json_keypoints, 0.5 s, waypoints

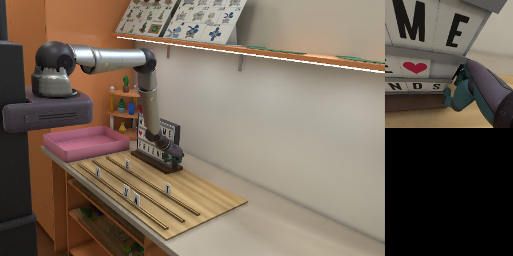R 667 146 66, 19 30 -93, 93 -35 8, 10, tips 17 29 107, 18 65 108, 6 44 74, -10 41 66, -21 39 60. Base. Camera -298 -1041 696, 64 71 -28, 75 -65 8
{"arm": {"points": [644.2, 110.0, 178.5, 653.4, 151.4, 65.3, 681.5, 140.8, 67.7], "thumb": [17.3, 29.0, 106.8], "index": [17.6, 64.8, 107.8], "middle": [6.2, 43.5, 73.8], "ring": [-10.1, 40.5, 65.7], "little": [-21.1, 38.9, 59.6]}, "base": [0.0, 0.0, 0.000]}

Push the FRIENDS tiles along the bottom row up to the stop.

{"arm": {"points": [580.4, 54.8, 229.6, 569.9, 96.2, 113.3, 628.9, 80.4, 118.5], "thumb": [14.4, 8.0, 117.7], "index": [15.3, 85.3, 117.8], "middle": [6.1, 43.6, 74.0], "ring": [-10.1, 40.5, 64.9], "little": [-21.6, 38.7, 59.6]}, "base": [0.0, -0.1, 0.000]}
